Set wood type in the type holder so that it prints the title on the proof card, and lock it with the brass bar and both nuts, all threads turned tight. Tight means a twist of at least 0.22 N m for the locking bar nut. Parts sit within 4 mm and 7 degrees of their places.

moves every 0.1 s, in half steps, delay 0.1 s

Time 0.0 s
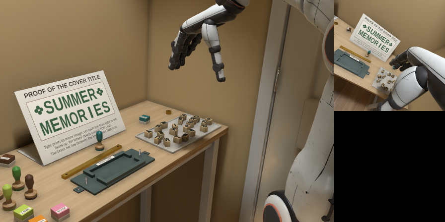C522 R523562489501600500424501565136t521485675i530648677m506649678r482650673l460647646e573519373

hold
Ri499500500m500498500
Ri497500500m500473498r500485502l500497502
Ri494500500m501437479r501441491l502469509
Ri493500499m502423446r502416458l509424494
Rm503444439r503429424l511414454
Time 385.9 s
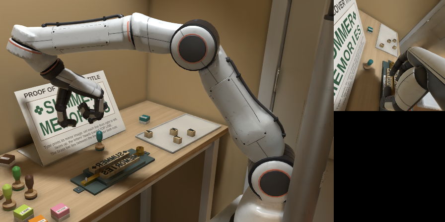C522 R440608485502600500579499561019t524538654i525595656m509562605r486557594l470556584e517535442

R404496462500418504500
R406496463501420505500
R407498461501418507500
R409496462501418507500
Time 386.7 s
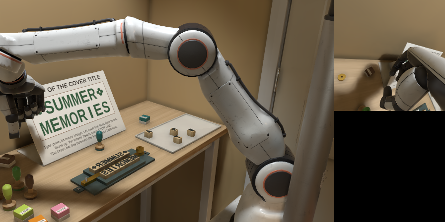C522 R398609469503600501467501595019t524538654i525595656m509562605r486557594l470556584e515536435

R410560467498422508500
R422570472498432508500
R436572475498446508500
R456570484498462508500
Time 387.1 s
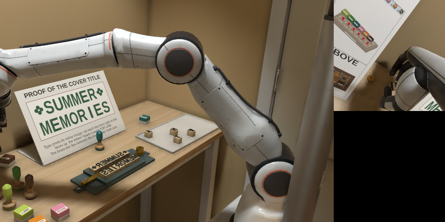C522 R377624461504600501419502558019t524538654i525595656m509562605r486557594l470556584e506544438

R476556493498478508500
R492536498498492508500
R500520500
R503506499
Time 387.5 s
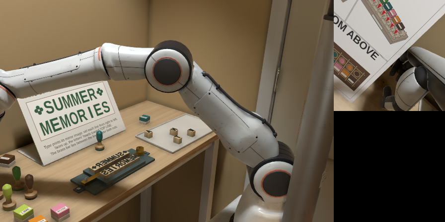C522 R372635460501600501411500545019t524538654i525595656m509562605r486557594l470556584e504547439

hold
hold
hold
R500500500
R500502500
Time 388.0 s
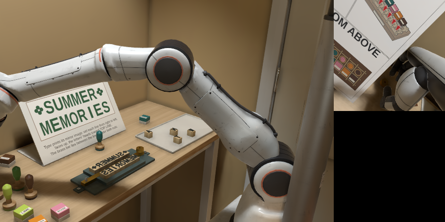C522 R372635459500600500411500546019t524538654i525595656m509562605r486557594l470556584e504546439

R501508498
R501514498
R501522498
R502526501
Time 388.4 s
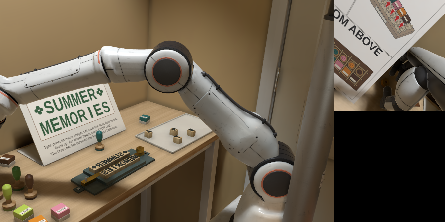C522 R371638459500600500411500546019t524538654i525595656m509562605r486557594l470556584e503548439

R502520501
R503512502
hold
hold
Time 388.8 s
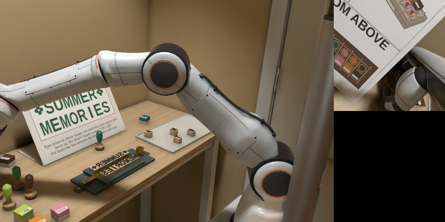C522 R371642459500600500411499546018t524538654i525594656m509562605r486557594l470556584e502548439

R503500499i499500501
Rt501503501i500498501
Rt501505500i500496500
Ri501495500
Rt500503500i500495500
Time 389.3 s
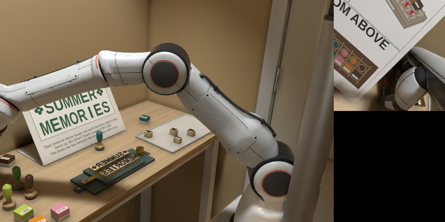C522 R371642459499600500411499546013t524543654i525591656m509562605r486557594l470556584e502548439

Ri500496500
Rt500502500i500496500
Rt500502500i500496501
Rt500499500i500501501
Rt500501499i500498499m500500499r500500499l500500499
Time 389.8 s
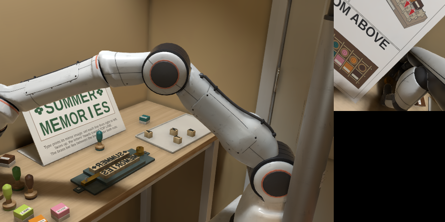C522 R371642459499600500411499546009t524544655i525587657m509562605r486557594l470556584e502548439

Rt501505498i501496498m500500496r500500496l500500497
Rt501508497i501493497m500499495l501500496
Rm500500495r500500496l501501496
Rt500507498i501493498m500500495r500500496l501501496
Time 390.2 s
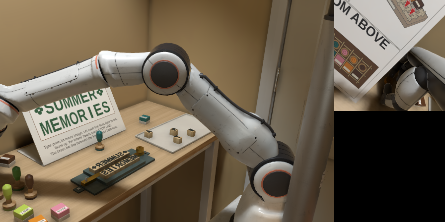C522 R371643459500600500411499546007t525546654i525586655m509561601r486557590l470556581e502548439

Rm500500496r500500496
Rm500500496r500501496l500501497
Rt501508497m500500496r500501496l500501497
hold
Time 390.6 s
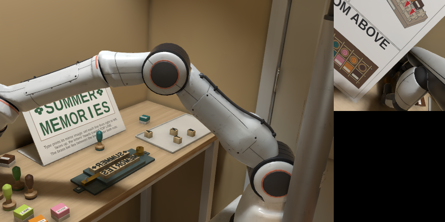C522 R371642459500600500411499546007t524546654i525586656m509562595r486558585l470557576e502548439

Ri501493497m500500496r499501496l500501497
R503496499
R503490499t501507497m500501497r499501497l500501498
R502480501
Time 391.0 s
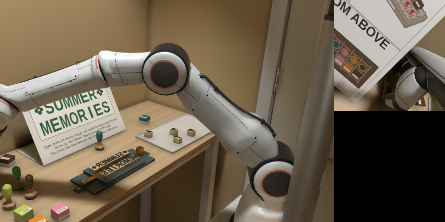C522 R371642459500600500411500546007t525546654i525586656m509562591r486559581l469559573e502548439

R502464501m500502498r500502498l500501499
R504442500
R504422500
R513418501
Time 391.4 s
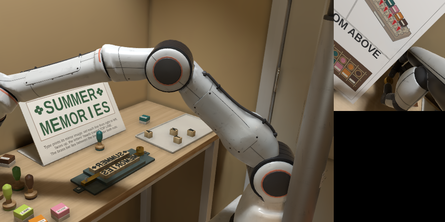C522 R371633459499600500411499546008t525546654i525586656m509564589r486560579l469560572e504546439

R530428501
R556448499498504499500
R581472500498506499500
R598490501501506498500
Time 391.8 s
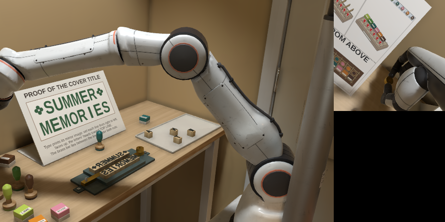C522 R382620459499600500412499548008t525546654i525586656m509564589r486560579l469560572e516535438

R608496500501506498500
R613498500499508497500
R615500501499508497500
R613500500499506497500
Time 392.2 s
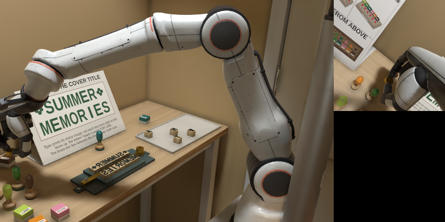C522 R403619459498600500415498552008t525546654i525586656m509564589r486560579l469560572e532526436

R615500501500506496500
R615500501500508496500
R613504500500508496500
R610516501500506496500
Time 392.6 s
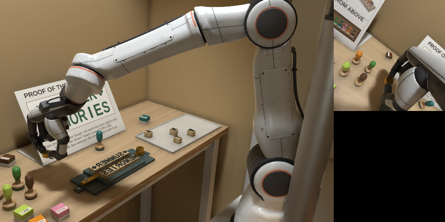C522 R431620458498600500418498557008t525546654i525586656m509564589r486560579l469560572e558518434

R603532501499506495500
R582550501498506496500
R559558501499504497500
R532548500
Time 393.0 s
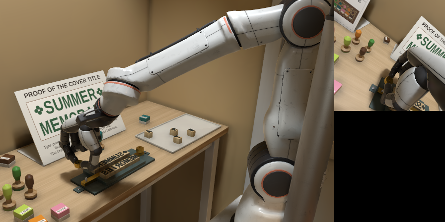C522 R449629458499600500420499560008t525546654i525586656m509564589r486560579l469560572e570518432

R514532499
R504514500
hold
hold
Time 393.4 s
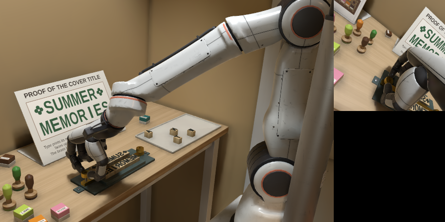C522 R451634458500600500420500560008t525546654i525586656m509564589r486560579l469560572e569518433

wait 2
R502500501
R503500502
R503500502
R503504502
R502508501
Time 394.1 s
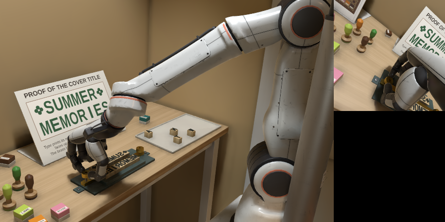C522 R451634458500600500420500560008t525546654i525586656m509564589r486560579l469560572e569518433

R501508503
R501506503
R501504503
R501502503
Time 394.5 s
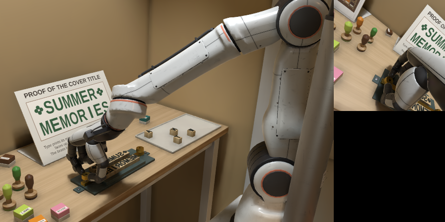C522 R451636459500600500420500560008t525546654i525586656m509564589r486560579l469560572e568518433

R501502503
R502502501
R502504501
hold
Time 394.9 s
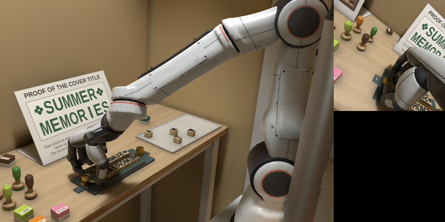C522 R451637459500600500420500560008t525546654i525586656m509564589r486560579l469560572e567518433

hold
Rt500506498i501495498
Rt500502499i500498499
Rt500499500i500501500
Rt500499500i500501500
Rt500498500i500502500
Rt500498500i500502500
Rt499494501i499506500m500499503r500499502l500499502
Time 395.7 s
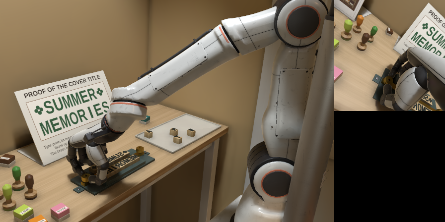C522 R451637459500600500420500560012t525543654i525588655m509564589r486560579l469560572e567518433

Rt499495500m500499508r500496504l500500504
Rt499497500i499504501m500497510r500498509l500498505
Ri500502501m500499510r500499506l501497508
Rm500500508r500500504
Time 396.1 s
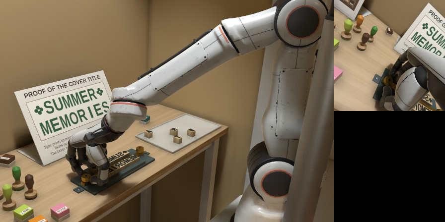C522 R451637459500600500420500560018t524538654i524594656m509561599r486558587l469557578e567518433

Ri500501500r500500503l501500504
R502496501m500500503r500500503l501500502
R503486499r500500503l501500502
R503472499r500500503
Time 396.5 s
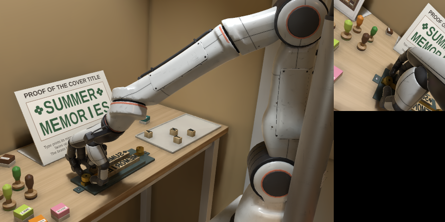C522 R451637459500600500420500560019t524538654i524595656m509562605r486557590l469556583e567518433

R502454501r500500503l500499502
R502440501
R502446501
R500462500l501500500
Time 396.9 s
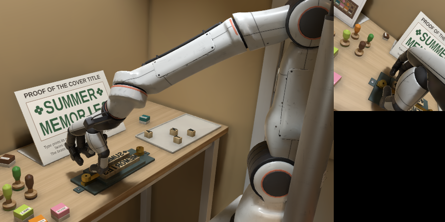C522 R451626459499600500420499560019t524538654i524595656m509561605r486557593l469555585e573518432

R502484501
hold
hold
hold
hold
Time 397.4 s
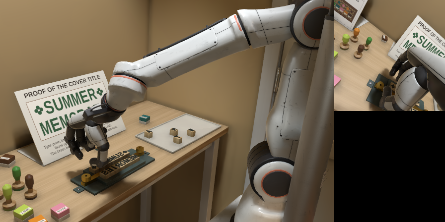C522 R451623459500600500420500560019t524538654i524595656m509561605r486557593l470555585e575518432

Ri500500501
Rt500497505i499506508m499500506
Rt500483517i501522519m498504529
Rt499464522i503541520m498533559
Rt501456515i506542511m500577563
Rt499465504i504528501m501573540
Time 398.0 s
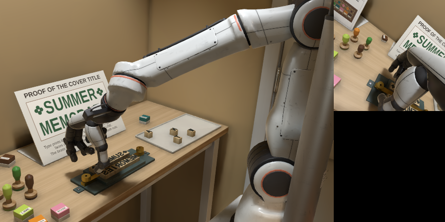C522 R451623459500600500420500560090t524504677i527636679m507593666r486557593l470555585e575518432

Rt498482499i507508500m502552513
Rt497492498i505504499m501522500
hold
Ri501503499
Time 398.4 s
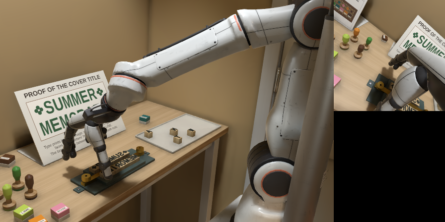C522 R451623459500600500420500560136t522485675i533647677m509648678r486557593l470555585e575518432

Rt500505501i500497501m500498500
Rt500510501i500489501m500492500
Rt500515501i500485501m500487500
Rt500513500i500489499m500487500
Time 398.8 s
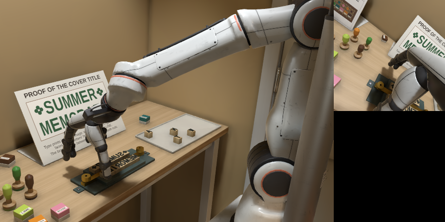C522 R451623459500600500420500560122t521495677i533637678m509641678r486557593l470555585e575518432

Rt500512500i500490499m500487500
Rt500513500i500488500m500487500
Rt500515500i500486500m500488500
Rt500513500i500486500m500488500
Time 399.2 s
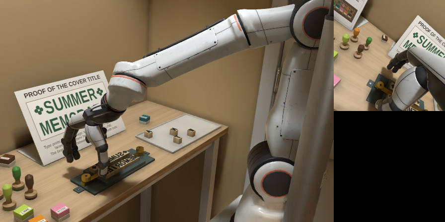C522 R451623459500600500420500560090t521512677i533622678m509624678r486557593l470555585e575518432

Rt500511500i500488500m500488500
Rt500509500i500488500m500488500
Rt500509500i500488500m500488500
Rt500509500i500489500m500488500
